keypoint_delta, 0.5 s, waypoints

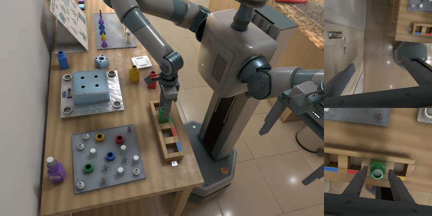R 81 813 693, 0 100 0, -23 0 97, 56. L 326 462 286, 0 100 0, -45 0 89, 128. Base. Camera 1767, 7 75 65, 100 -9 0

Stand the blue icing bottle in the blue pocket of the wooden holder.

R416455561483497479517502506 L500500501500500499500499499 B500500500
